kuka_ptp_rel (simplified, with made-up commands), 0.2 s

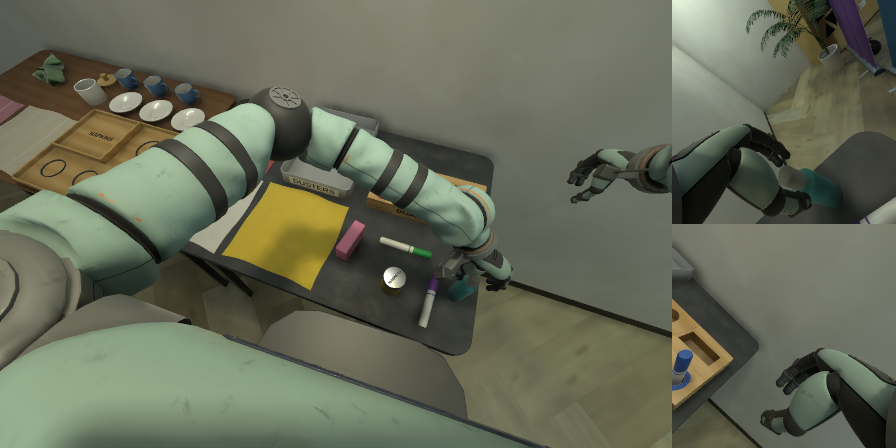R joints 64 81 -68 113 74 -64 81, 505 -308 227, 0 5 -100, 100 -7 0, 30, tips 12 18 105, 17 61 105, 3 61 105. L joints 84 10 -93 88 84 -40 19, 323 -185 115, -1 0 -100, 1 100 0, 44, tips 13 -11 105, 18 -68 106, 3 -67 105. Torso joints 323. Base. Head 17 57. Camera 86 18 636, 47 16 -87, 29 -96 -2

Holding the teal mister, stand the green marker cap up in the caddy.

R: GRIP(30.4)
L: PTP_REL {A1 -0.30, A2 -0.23, A3 -0.16, A4 -0.23, A5 -0.39, A6 0.15, A7 0.05}
L: GRIP(43.9)
